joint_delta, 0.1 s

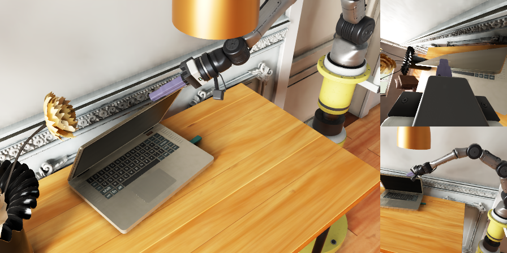R joints 1 29 31 64 88 -25 -11, 700 -114 999, 75 -44 -49, -61 -19 -77, 0. Camera 1162 622 1628, -47 -60 -65, -79 62 0

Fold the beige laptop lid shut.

R473538461538549513403500
